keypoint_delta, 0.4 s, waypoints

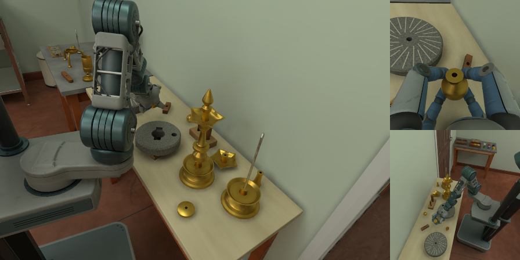R -141 591 971, 8 69 72, 87 30 -39, 41, tips 0 -28 157, 27 0 157, 0 32 158, -33 0 158. Base. Camera 698, 6 61 79, 100 -10 0

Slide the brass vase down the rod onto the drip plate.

R503351484524489506496484515t500523488i468501482m497463480r536501481
